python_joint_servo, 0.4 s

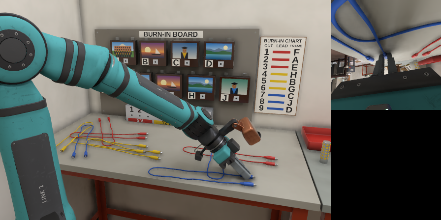R joints 27 -9 132 -58 41 92, 485 -356 816, 14 -70 -70, 98 20 0, 11. Camera -325 -465 1277, 86 41 -30, 43 -90 -1
arm.servo_j([0.472, -0.153, 2.298, -1.012, 0.718, 1.603])
arm.gripper.move(0.011)

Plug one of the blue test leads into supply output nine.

arm.servo_j([0.427, -0.203, 2.229, -0.887, 0.725, 1.383])
arm.gripper.move(0.000)
